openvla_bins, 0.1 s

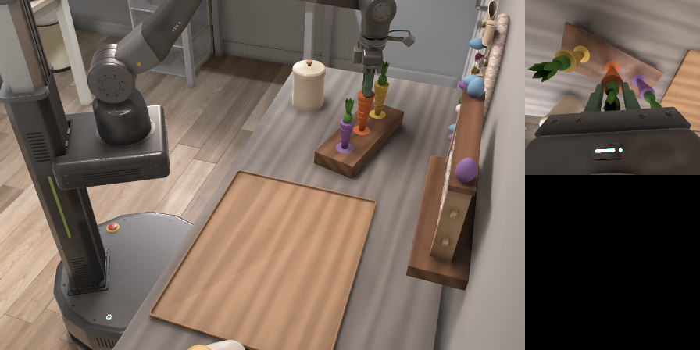R 278 -232 1438, 1 77 64, -9 64 -76, 34. Base. Camera 934, -1 -77 -64

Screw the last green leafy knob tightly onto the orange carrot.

128 128 128 128 128 128 2 128 128 128
